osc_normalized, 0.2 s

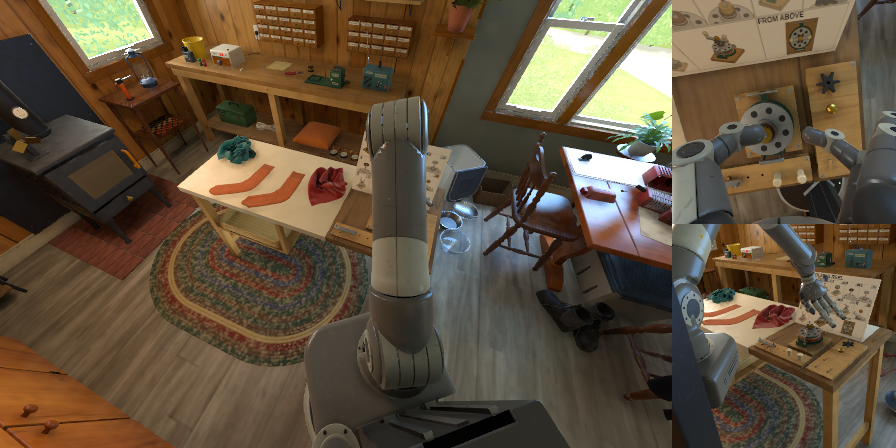R 631 -323 144, 18 -21 -96, -76 -65 0, 45, tips 0 -35 158, 30 123 158, 0 33 160, -30 123 159. Base. Camera 12 138 894, 59 -16 -79, -26 -97 0

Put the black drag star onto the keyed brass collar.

[-0.041, -0.219, -0.118, 0.095, 0.079, -0.141, 0.40, 0.000, 0.000, 0.000, 0.000, 0.000, 0.000, 0.000, 0.000, 0.000, 0.000, 0.000, 0.000, 0.000, 0.000, 0.000]
